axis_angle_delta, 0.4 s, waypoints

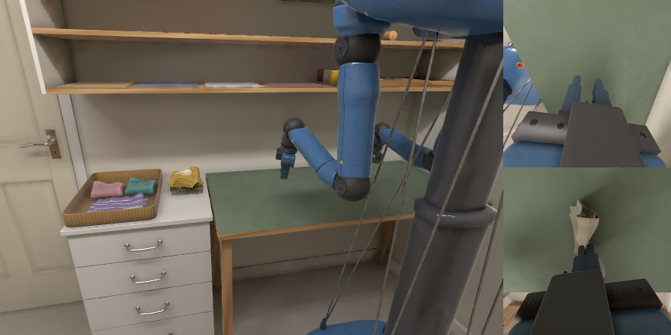R 500 -140 107, 12 21 -97, -6 -97 -21, 3. L 394 285 176, 34 0 -94, 91 -26 33, 23. Base. Camera -646 628 620, 92 -18 -36, -19 -98 2

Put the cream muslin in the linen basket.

right position: -0.2 1.2 2.7; rotation: 0.00 -1.00 -0.04 2.6; gripper: 0.0
left position: 0.0 0.0 0.0
base: 0.0 0.0 0.0
